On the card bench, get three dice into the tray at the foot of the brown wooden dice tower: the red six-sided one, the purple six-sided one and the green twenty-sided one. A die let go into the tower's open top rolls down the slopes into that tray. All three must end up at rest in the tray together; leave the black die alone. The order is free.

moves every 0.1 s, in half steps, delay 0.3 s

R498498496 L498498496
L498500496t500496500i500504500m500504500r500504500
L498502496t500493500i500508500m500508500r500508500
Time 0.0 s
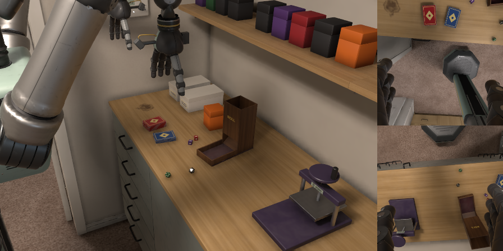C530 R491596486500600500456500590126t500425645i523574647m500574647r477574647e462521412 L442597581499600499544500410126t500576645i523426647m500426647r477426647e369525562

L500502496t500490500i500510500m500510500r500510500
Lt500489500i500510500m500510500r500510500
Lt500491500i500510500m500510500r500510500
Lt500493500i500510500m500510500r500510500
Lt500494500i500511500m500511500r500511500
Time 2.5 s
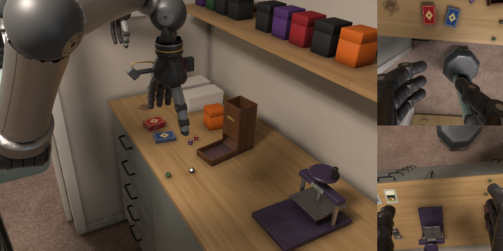C530 R494596435500600500455499589126t500425645i523574647m500574647r477574647e456525369 L442597581499600499544500410040t500530645i523472647m500472647r477472647e369525562

hold
R498498496
R496496496
hold
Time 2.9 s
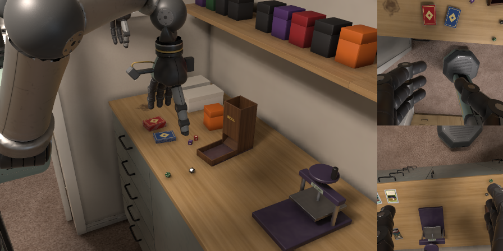C530 R494597435500600500455500590126t500425645i523574647m500574647r477574647e456525369 L442597581499600499544500410040t500530645i523472647m500472647r477472647e369525562

hold
hold
hold
L496500502500498500500e502496496
L494506508502496498500e498500498
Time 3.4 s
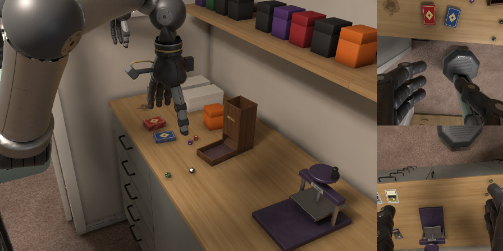C530 R493596435500600500455500590126t500425645i523574647m500574647r477574647e456525368 L442597581499600499544500410040t500530645i523472647m500472647r477472647e369525562

L491514516502492496500e490506506
L487522525502490496500e487510513
L484528531500486494500e483512517
L484538535500482492500e475516521
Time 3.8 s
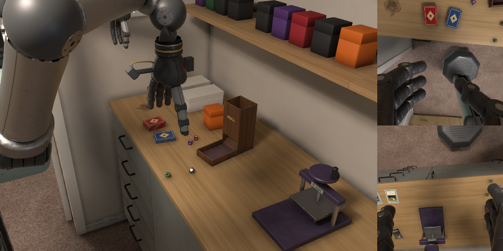C530 R494596434500600500455500589126t500425645i523574647m500574647r477574647e456525369 L442599583500600500547500412040t500530645i523472647m500472647r477472647e367525562

L482546537499478490500e471520523
L482556537499476490500e467526528
L482566535497474486500e461532530
L483574529495470484500e456536532
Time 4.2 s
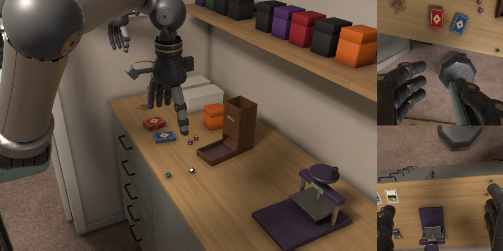C530 R493596435500600500455500590126t500425645i523574647m500574647r477574647e456525369 L439607590505600500558497419040t500530645i523472647m500472647r477472647e361529567

L487582521491466482500e454544534
L492588508487462479500e452552534
L496596496481460475500e448560537
L501592482477458473500e446566535
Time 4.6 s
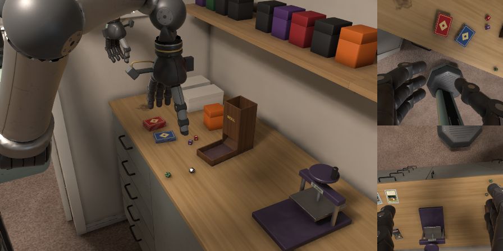C530 R493596435500600500455500590126t500425645i523574647m500574647r477574647e456525369 L436624597516599498574487434040t500530645i523472647m500472647r477472647e352537574

L505586472473456473500e448576535
L508578466469458476500e450584533
L510570463467462478500e453588528
L512564465469466480500e461598526
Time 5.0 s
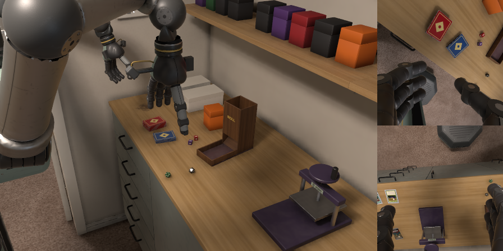C530 R493596435500600500455500589126t500425645i523574647m500574647r477574647e456525369 L437644594536593490586463465040t500530645i523472647m500472647r477472647e340551581

L514560467471474483500e467602524
L518558467473482489500e483606523
L522558465476490493500e495610522
L530556454478496495500e509610520
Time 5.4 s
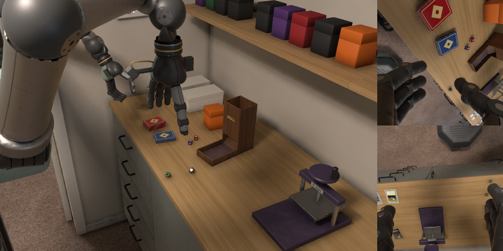C530 R493596435500600500455500590126t500425645i523574647m500574647r477574647e456525369 L440659587553582480584445498040t500530645i523472647m500472647r477472647e331572587

L539554442480504497500
L546552428482510501500e545604516
L554546415484514501500e565596515
L561538405486520501500e581584512
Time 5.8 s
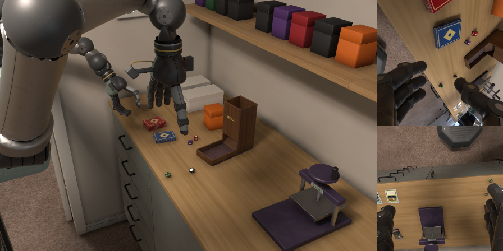C530 R493596435500600500455500589126t500425645i523574647m500574647r477574647e456526369 L447671577557575468581443511040t500530645i523472647m500472647r477472647e333595591

L561534395490526502500e592574507
L561524391494528502500e604558505
L555518389498530504500e610542500
L549510389502534504500e616532494
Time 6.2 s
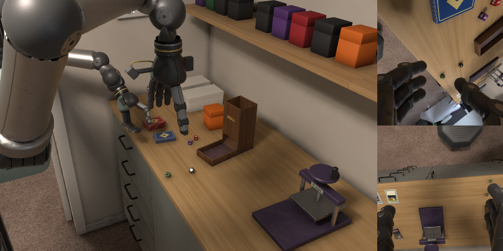C530 R493596435500600500455500590126t500425645i523574647m500574647r477574647e456525369 L460681557550572452583445505040t500530645i523472647m500472647r477472647e349614593

L543506394508536504500e620516490
L537504402512536503500e621498486
L530502410516536505500e619488480
L522500423520536505500e615478474
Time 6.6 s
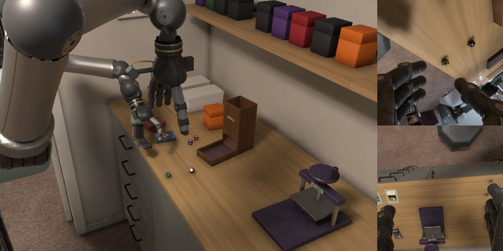C530 R494596435500600500455500590126t500425645i523574647m500574647r477574647e456525369 L471684533535574442583447483040t500530645i523472647m500472647r477472647e374621593

L519500435522536503500e609466471
L515498449526534503500e598458467
L510498459528530503500e592452463
L509496472530528502500e586446460
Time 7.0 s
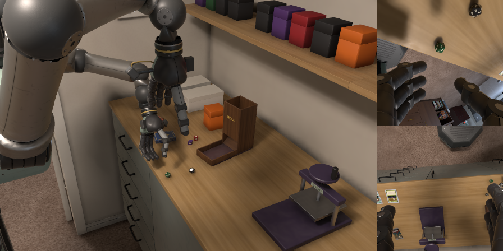C530 R494596435500600500455500590126t500425645i523574647m500574647r477574647e456525369 L476685516516582445576454454040t500530645i523472647m500472647r477472647e398616588

L509496486530526502500e576446458
L510494496530524500500e564448459
L508492502530522500500e558448457
L508490506528518501500e550448457
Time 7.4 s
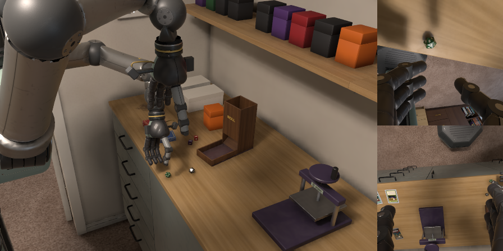C530 R494596434500600500455500589126t500425645i523574647m500574647r477574647e456525368 L479685510504593462564468430040t500530645i523472647m500472647r477472647e416605580

L509488512526516499500e540456464
L509488514524514499500e534462462
L507488514522512499500e528464469
L507488514518510499500e524470469
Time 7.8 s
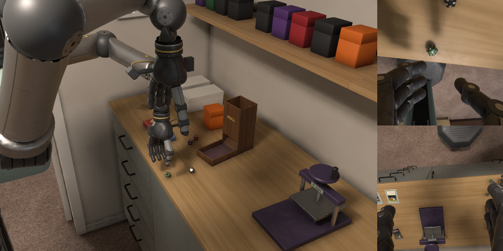C530 R494596434500600500455500590126t500425645i523574647m500574647r477574647e456525368 L481683511500598482552484416040t500530645i523472647m500472647r477472647e427594571

L505488512516506499500e519474475
L502492510512504499500e515484479
L500494508508504500500e507490490
R496498500 Le506494492
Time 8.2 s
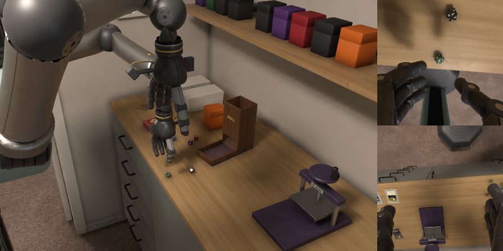C530 R494596434500600500455500589126t500425645i523574647m500574647r477574647e456525368 L483681514500600496546497411040t500530645i523472647m500472647r477472647e432587565

hold
L498498500
hold
hold
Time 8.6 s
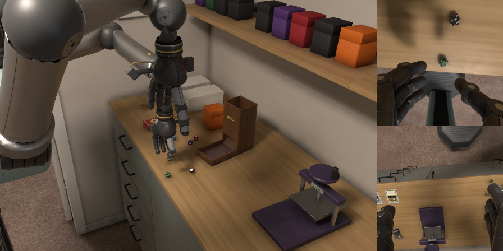C530 R494596434500600500455500590126t500425645i523574647m500574647r477574647e456525368 L483681516500600500544500410040t500530645i523472647m500472647r477472647e433585564

hold
hold
L494498500
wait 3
L498512498500508500500e506496492
L498532494500514500500e511492483
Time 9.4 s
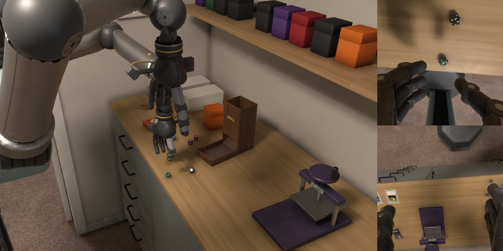C530 R494596434500600500455500590126t500425645i523574647m500574647r477574647e456525368 L483681516500600500544500410040t500530645i523472647m500472647r477472647e433585564

L498554492500520500500
L498568492502524500500
L498564496500520500500
L498546498500512498500
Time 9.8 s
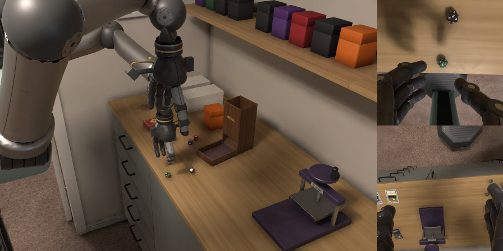C530 R494596434500600500455500590126t500425645i523574647m500574647r477574647e455525368 L483688514500600500535500406040t500530645i523472647m500472647r477472647e434586562

L496524500500506498500
hold
hold
hold
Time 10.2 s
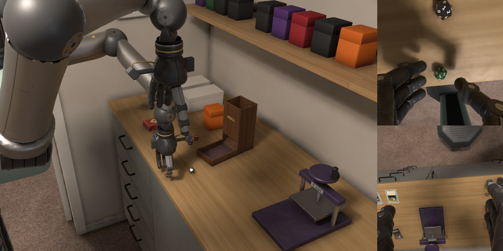C530 R494596434500600500455500590126t500425645i523574647m500574647r477574647e455525368 L483698514500600500525500403040t500530645i523472647m500472647r477472647e436592560

L498500500t500498500i500502500m500502500r500502500
L498504500i500501500m500501500r500501500
L498508500t500494499i500503500m500503500r500503500
L498510500t500499500i500501500m500501500r500501500
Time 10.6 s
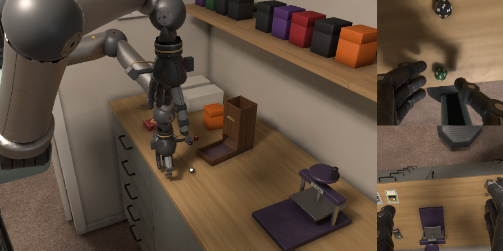C530 R494596434500600500455500590126t500425645i523574647m500574647r477574647e455525368 L483698514500600500525500403039t500530645i523473647m500473647r477472647e436592560

L498510500t500496499i500502500m500502500r500502500
L498510500t500501500i500501500m500501500r500501500
L498508500
L498508500t500501500
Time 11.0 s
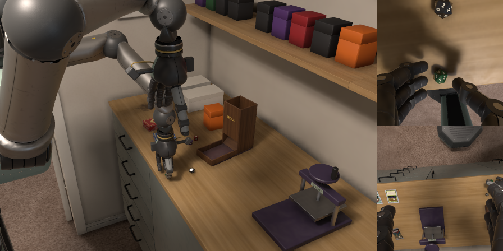C530 R494596434500600500455500590126t500425645i523574647m500574647r477574647e455525368 L483701513500600500525500403034t500526645i523475647m500475647r477474647e437593560

L498510500
L496510502
L496510502
L498498500
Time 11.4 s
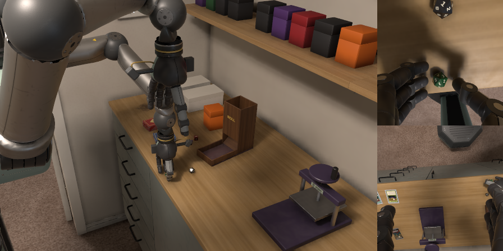C530 R494596434500600500455500590126t500425645i523574647m500574647r477574647e455525368 L483703513500600500525500403034t500527645i523475646m500475646r477475647e437595559

Lm500499500
hold
hold
L496498500
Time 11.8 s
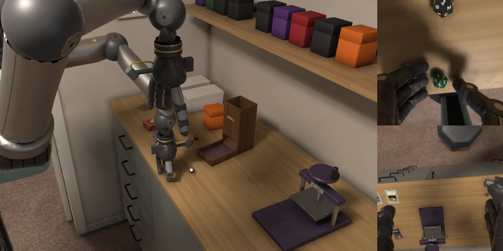C530 R494596434500600500455500589126t500425645i523574647m500574647r477574647e456525368 L483703513500600500525500403034t500527644i523475646m500475646r477475647e437595559

hold
Lt500498500i500503500m500503500r500503500
Lt500496500i500505500m500505500r500505500
Lr500505500
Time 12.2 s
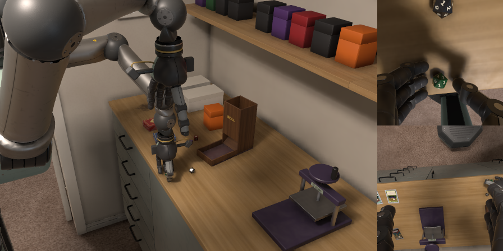C530 R494596434500600500455500590126t500425645i523574647m500574647r477574647e455525368 L483703513500600500525500403035t500527644i523475646m500475646r477475647e437595559

Lt500496500i500505500m500505500r500505500
Lt500496500i500505500m500505500r500505500
Lt500496500i500505500m500505500r500505500
Lt500496500i500505500m500505500r500505500
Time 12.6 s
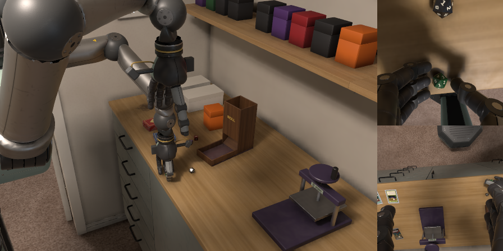C530 R494596434500600500455500590126t500425645i523574647m500574647r477574647e455525368 L483703513500600500525500403026t500523644i523480646m500480646r477480647e437595559

Lt500496500i500505500m500505500r500505500
Lt500501500i500505500m500499500r500505500
Li500505500r500505500
L498498502i500505500m500500499r500505500
